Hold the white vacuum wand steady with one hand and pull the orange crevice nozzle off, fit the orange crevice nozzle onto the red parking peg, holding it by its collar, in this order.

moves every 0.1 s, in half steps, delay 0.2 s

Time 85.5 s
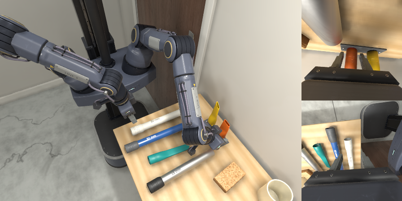C552 R472679371519598508459500591057e394582378 L568702358564568535451500587050e520617401

L443442471e476484498
L436432467
L440434468
L454448477
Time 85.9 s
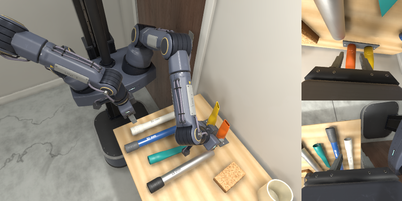C552 R472679371519598508459500591057e394582378 L560693353564569535452500588050e517614401

L470466486
L484484494
hold
hold
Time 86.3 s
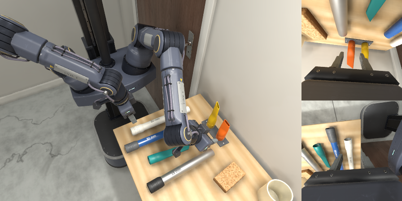C552 R472679371519598508459500591057e394582378 L551683349564568535451500587050e511611400

hold
L499498502
hold
hold
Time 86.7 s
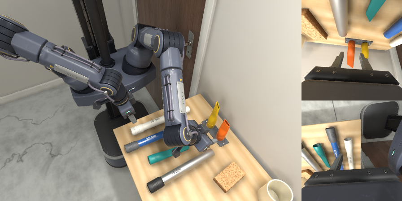C552 R472679371519598508459500591057e394582378 L551683349564568535451500587050e510612400

hold
hold
hold
hold
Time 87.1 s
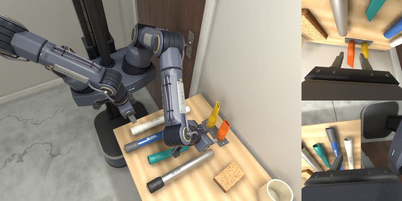C552 R472679371519598508459500591057e394582378 L551683348564568535451500587050e510612400

done
